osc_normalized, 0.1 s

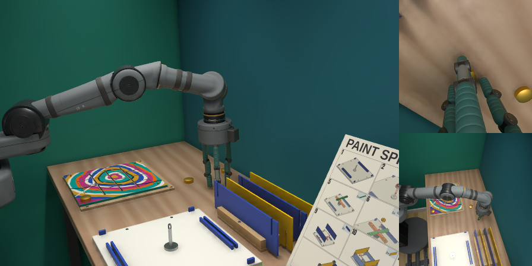R 715 -124 18, 3 0 -100, -100 0 -3, 46. Base. Camera 138 -1195 522, 42 87 -27, 89 -45 -5

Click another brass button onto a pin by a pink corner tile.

[0.000, 0.000, 0.000, 0.000, 0.000, 0.000, 0.28, 0.000, 0.000, 0.000]
